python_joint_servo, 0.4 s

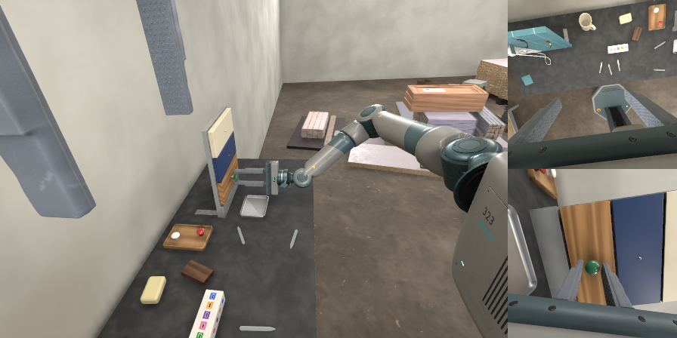R joints 70 77 -104 103 -54 -43 -114, 708 -536 109, 100 -1 0, 0 -28 96, 37. L joints 154 11 -140 48 -27 115 -158, 561 199 625, 0 0 -100, 0 -100 0, 128. Torso joints 610. Base. Camera 448 355 691, 18 -84 -51, -98 -16 -8
right.servo_j([1.226, 1.344, -1.820, 1.803, -0.950, -0.751, -1.994])
right.gripper.move(0.037)
left.servo_j([2.684, 0.189, -2.435, 0.830, -0.477, 2.010, -2.750])
left.gripper.move(0.128)
torso.move(0.610)
base.move(0.000, 0.000, 0.000)

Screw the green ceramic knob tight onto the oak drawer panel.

right.servo_j([1.316, 1.339, -1.929, 1.802, -0.954, -0.770, -2.691])
